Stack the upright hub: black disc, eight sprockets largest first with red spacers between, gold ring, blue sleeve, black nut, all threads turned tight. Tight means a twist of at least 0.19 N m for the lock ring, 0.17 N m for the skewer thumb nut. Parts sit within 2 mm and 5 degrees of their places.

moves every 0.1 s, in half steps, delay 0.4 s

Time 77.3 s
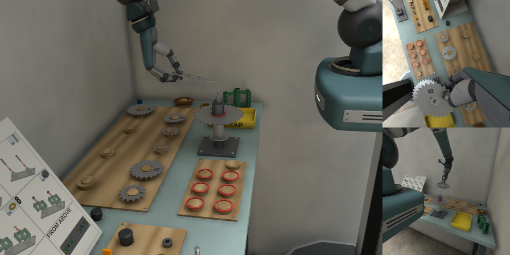C526 R490575494583554509449583477000t517553619i524563626m506563626e539486485

R528508504508524491500
R513504500505512496500
R504500499
hold
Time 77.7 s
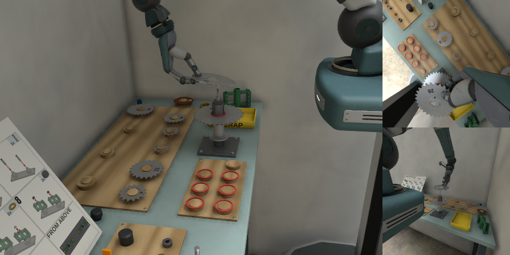C526 R502578496588546485454589502000t517553619i524563626m506563626e543483488

hold
R496520499
R492540500499498498500
R494550500
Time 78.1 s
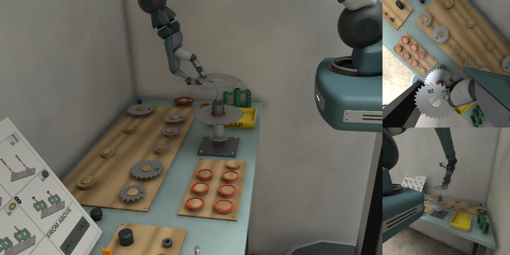C526 R505579496587544479456590508000t517554618i524563626m506564626e545482489

R498550501
R500542500
R500532500
R500518500
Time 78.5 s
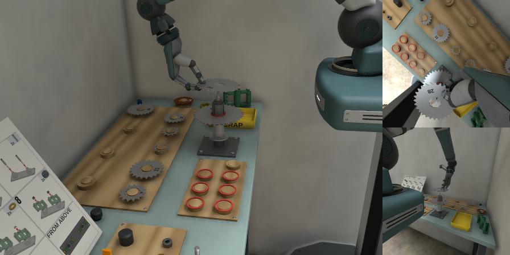C526 R504585496588543480457590507000t517555618i524563626m506564626e542484489

hold
hold
hold
R500504500501500504500
